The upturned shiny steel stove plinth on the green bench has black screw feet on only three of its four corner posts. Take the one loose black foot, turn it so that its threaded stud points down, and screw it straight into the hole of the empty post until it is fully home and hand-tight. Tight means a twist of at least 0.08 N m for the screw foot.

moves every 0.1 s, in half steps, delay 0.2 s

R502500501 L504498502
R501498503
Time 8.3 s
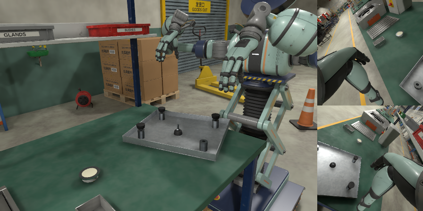C519 R513534529500600500428500431096t515488623i521606624m504606625r487607622e518525619 L556540415499600499571501570096t515512623i521394624m504394625r487393622e648527413

Ri501500500r500489501
Ri502500500m501500500r500458494
Rm502500500r502437467
R504498502m502500500r503452448
Ri501500500r502481459
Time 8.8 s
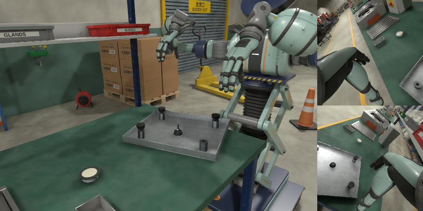C519 R513534529500600500428500431096t515488623i523605624m505606625r488560612e518525619 L556540415499600499571501570096t515512623i521394624m504394625r487393622e648527413

Rr501497481
Rr500499493
Rr500500495
hold
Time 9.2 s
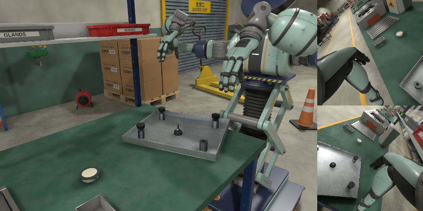C519 R514534529500600501428500431096t515488623i524605624m506606625r490539569e518525619 L556540415499600499571501570096t515512623i521394624m504394625r487393622e648527413

Li501500500r500511501
Li502500500m501500500r500542494
Li502500500m502500500r502563467
Lr503549448
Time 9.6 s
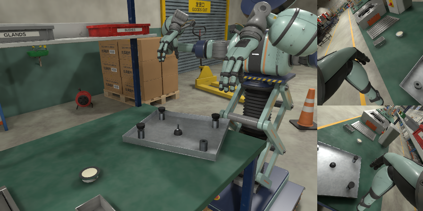C519 R514534529500600500428500431096t515488623i524605624m506606625r490540566e518525619 L556540415499600499571501570096t515512623i522395624m504394625r487402622e648527413

Lr502521458
Lr501502478
hold
Li500502501r500499496
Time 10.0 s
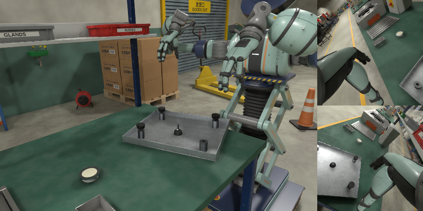C519 R514534529500600501428500431096t515488623i524605624m506606625r490540566e518525619 L556540415499600499571501570096t515512623i523394624m506394625r490461570e648527413

L494506513500498500500t500496501i500507501m500504500
L484516530500494500500t500493501i500510501m500507500
L470532552500488500500t500491501i501510500m500510500
L457544570500482500500t500490500i501510500m500510500
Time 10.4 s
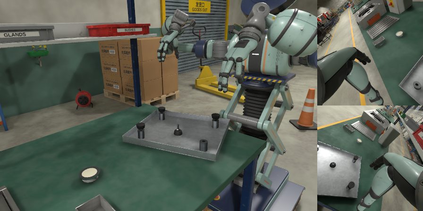C519 R514534529500600501428500431096t515488623i524605624m506606625r490540566e518525619 L555542417499600499570501571093t515508624i523402626m506398625r490460566e646527414

L450550581500480500500t500490500i500510500m500511500
L449550582500480500500t500490500i500510500m500511500
L449552582500480500500i500504500m500511500e420520545
L448552584500480500500t500494500i500503500m500505500e423502548
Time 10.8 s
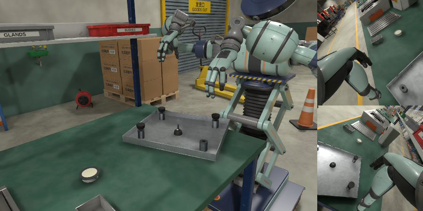C519 R513534529500600501428500431096t515488623i524605624m506606625r490540566e518525619 L545552433499600500559501580067t515495624i524415626m506412625r490460566e632531420

L448552584500480500500t500495500i500502500m500503500e428480553
L449550582500478500500t500499500i500501500e430468558
L450552581500478500500t500489499i500506499m500507499r500500499e428486566
L450552581500480500500t500499500i500501500m501501500r500500501e423512577
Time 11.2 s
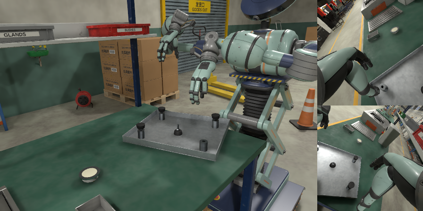C519 R513534529500600500428500431096t515488623i524605624m506606625r490540566e518525619 L533563450500600500547500589057t515489624i524418626m506418625r490460566e617527431

L450552581500480500500t499500500i500499500r500500501e430510582
L453560580500480500500t500503500e437514585
L461558566499484502500m500499500e445526578
L472554547499488502500e464538560
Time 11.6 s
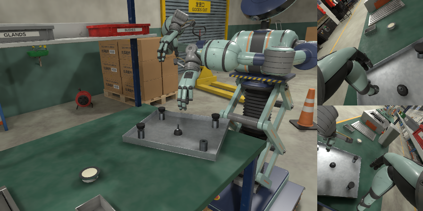C519 R514534529500600501428500431096t515488623i524605624m506606625r490540566e518525619 L522576466501600500533500595053t515487624i524419625m507419625r490460566e602528448

L485552528e477534540
L497542512
L501524503
hold
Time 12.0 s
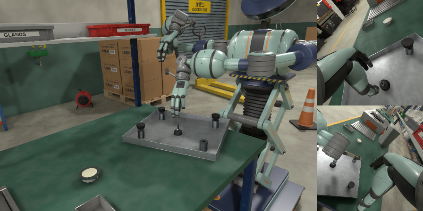C519 R514534529500600501428500431096t515488623i524605624m506606625r490540566e518525619 L518586473500600500527500596054t515487624i524419625m507419625r490460566e597532456

L504500502
hold
hold
hold
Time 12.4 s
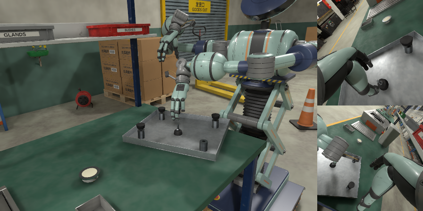C519 R514534529500600500428500431096t515488623i524605624m506606625r490540566e518525619 L518588473500600500527500596054t515487624i524419625m507419625r490460566e597534456

L504498502
L505496502
hold
hold
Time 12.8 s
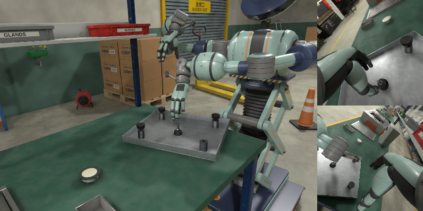C519 R514534529500600501428500431096t515488623i524605624m506606625r490540566e518525619 L518588473500600500528500596054t515487624i524419625m507419625r490460566e597534456

L503502503t500499500
L505518504t500498500i500501500m500501500
L506538505t500491500i500504500m500504500r500500499
L507556503t500499500i500501500m500501500
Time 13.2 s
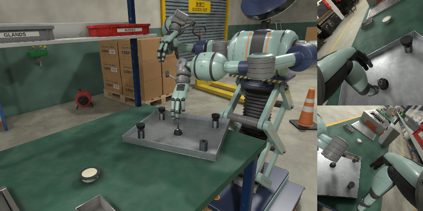C519 R514534529500600500428500431096t515488623i524605624m506606625r490540566e518525619 L518589473500600500528500596053t515487624i524419625m507419625r490460566e597535456

L505564502t500495500i500503500m500503500
L505558504t500503500i499500500m500499500
L503544503i499500500r500500501e500548513
L504532502i500499500m500499500
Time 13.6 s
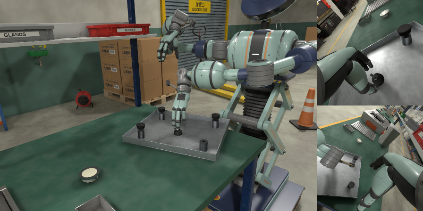C519 R514534529500600501428500431096t515488623i524605624m506606625r490540566e518525619 L519600474500600500527500596045t515482624i524422625m507422625r490460566e597540456

L504522502
L504510502
hold
hold
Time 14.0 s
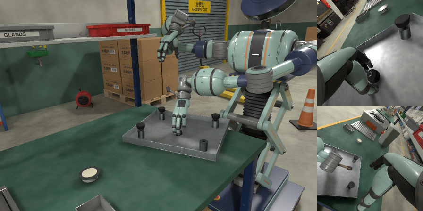C519 R514534529500600501428500431096t515488623i524605624m506606625r490540566e518525619 L519607474500600500528500596049t515485624i523421625m507421625r490460566e598547457

hold
R503496497496496500500t500503501i500494501m500497500 L502500501t500496500i500503500m500503500
R509494491492494498500t500507501i500490501m500493500 L502502501t500495500i500505500m500505500
R512494483486490498500t500509501i500489500m500490500 Li500505500m500505500
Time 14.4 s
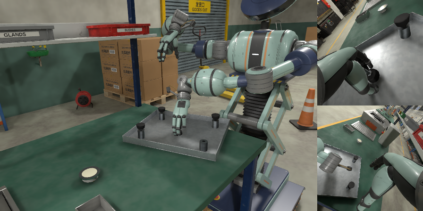C519 R514534529500600500428500430096t515488623i524605624m506606625r490540566e518525619 L519607474500600500528500596049t515485624i523421625m507421625r490460566e598547457

R514492478481486498500t500510500i500490500m500490500 L504500502t500496500i500505500m500505500
R514492478479484497500t500510500i500490500m500490500 Lt500497500i500505500m500505500
R515492476480484495500t500510500i500494500m500490500 Lt500497500i500505500m500505500
R515492476477484496500i500495500m500490500 Lt500497500i500505500m500505500
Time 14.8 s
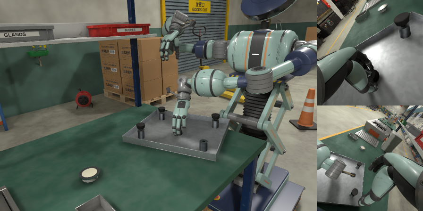C519 R516533523502599488435492424074t515501624i524589625m506593625r490540566e519526622 L519608474500600500528500596036t515479624i523428625m507428625r490460566e598548457

R515492476477486496500t500505500i500496500m500495500 Lt500501500i500505500m500505500
R515492476479486497500t500505500m500496500 Lt500497500i500502500m500501500
R515492476480484495500t500506500i500497500r500500499 L502496501502500501500t501488498i499504499m500504498r500500498
R515492476480484495500t500501500i500499500m500499500r500500499 L502482501505498502500t502479495i499507498m499507497r500500497
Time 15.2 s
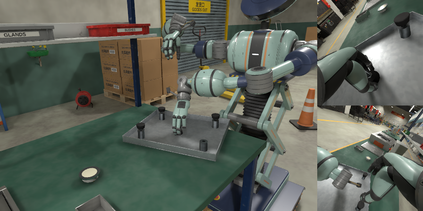C519 R519531518506597475443483420060t515508624i524583625m506584625r490540566e521527625 L519608474500600500528500596032t515480624i524432626m507432626r490460566e598548457

R513492477479486497500t499500500r501500500 L504460500508498506500t502478494i499510497m499509496r500500497
R515492476479486497500t500499500i500501500r500500501 L510432498515500516500t501478494i499512496m499511496r500500497
R515492476479484497500 L513412495521500521500r500500497e530476443
R516492474479484497500 L519412491526500525500r500500497e539468434
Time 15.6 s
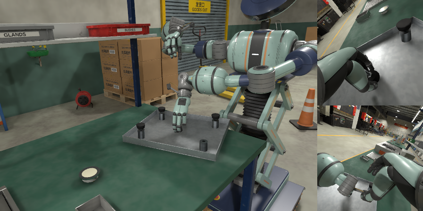C519 R522530511513591461452471417056t515511624i524582625m506583625r490540566e523528627 L519600474494600506527496596029t515476624i524432625m506433625r490459563e600545452

R513494475477486496500 L525422489528498526500i499512497r500500497e549480432
R513494475478486495500 L529436489528498526500e553500436
R513494475479484497500 L532444488528500526500r500499497e558514441
R513492475479484497500 L532450488528500526500e560518446
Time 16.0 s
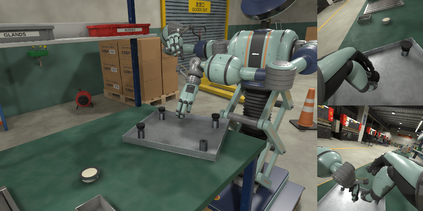C519 R525528505520584449461460417056t515511624i524582625m506583625r490540566e523529628 L523583472476594525528482594029t515476624i524432625m506433625r490459559e610541438

R513494475479486497500 L533454486529500524500e563520449
R513494475480486495500 L533456486529500524500m500510497r500499499
R513494475480484495500 L534456487528498526500
R513492475479484497500 L532454488526498525500
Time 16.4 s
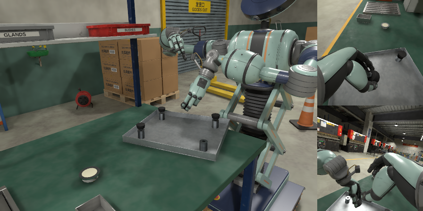C519 R527527500527576441468450420056t515511624i524582625m506583625r490540566e523530627 L528574470461583541533470590029t515476624i524432625m506433625r490458557e620543429

R514494474479484497500 L532456488526500525500
R513494475479486497500 L532458488528500526500
R514494474479486497500 L534458489528500526500
R514494474479484497500 L534456489528500526500
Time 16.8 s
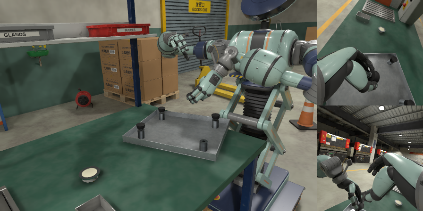C519 R530526493537565434477438425056t515511624i524582625m506583625r490540566e520534623 L535563467446562557539459582029t515476624i524432625m506433625r490458556e638550419

R514494474479484497500 L534456489528500526500e561528486
R514496474480486495500 L532456488528498526500e560528490
R516496474480486495500 L531456490528498526500e558528493
R516496474479484497500 L530458492528500526500
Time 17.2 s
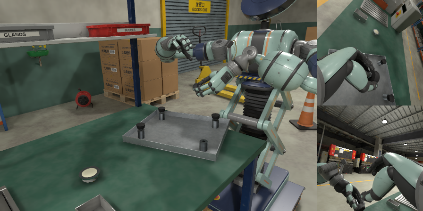C519 R533525486546554430483428433056t515511624i524582625m506583625r490540566e516542615 L541553465436538567547451573029t515476624i524432625m506433625r490458556e651556416

R517498473479484497500 L530458492527500528500
R517500473479484497500 L531458490527500528500
R519498473479486497500e500576423 L531458490528500526500
R521500474479486497500e506572424 L530458492526500525500
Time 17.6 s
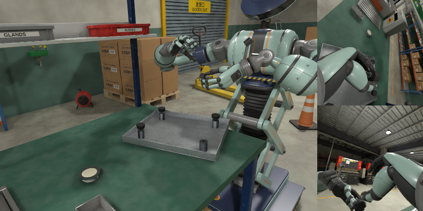C519 R537524480556542429488419443056t515511624i524582625m506583625r490540566e515556604 L547543463431510571557448563029t515476624i524432625m506433625r490458556e664562416

R522502475479486497500e512572420 L529458494526498525500
R519504478482486496500e517566424 L526462496525498522500
R519508482486488498500 L521472497520500518500
R515504487489492499500 L514478498513500515500
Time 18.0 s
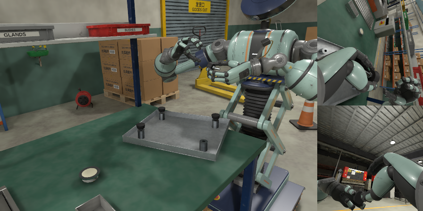C519 R541524475563532429491412453056t515511624i524582625m506583625r490540566e516566594 L553535461430487571565447555029t515476624i524432625m506433625r490458556e670566417

R513502491494496499500 L511484501508500510500
R508500497496498498500 L507490503t503478494i497512497m500510496r500499499
L504496502502500501500
hold
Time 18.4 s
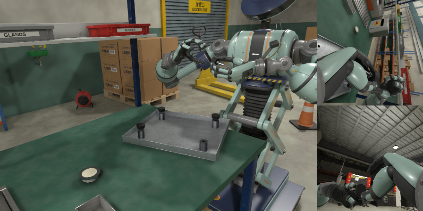C519 R543525472567526431493409458056t515511624i524582625m506583625r490540566e519574586 L555530460432475569570449550029t515476624i524432625m506433625r490458556e674570419

hold
hold
hold
L502500505
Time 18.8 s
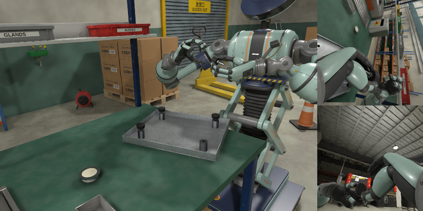C519 R543525472568526431492409459056t515511624i524582625m506583625r490540566e520575585 L555530459432474569570449550029t516476624i523432625m506433625r490457555e675570419

R503496503 L501500507
hold
R503498503
L501498503
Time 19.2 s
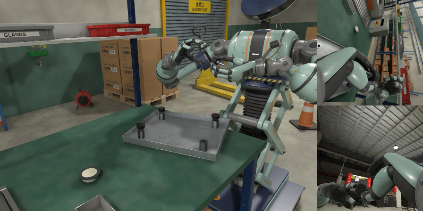C519 R544525472568526431492409459056t515511624i524582625m506583625r490540566e519575585 L555530460432474569570449550029t516476624i523432625m506433625r490457555e674570419

hold
R505502498t500504500i500496500m500496500
R512508488i500498500m500498500r500500499 Lt501478494
R520512480t500511499i500495500m500495499r500500497
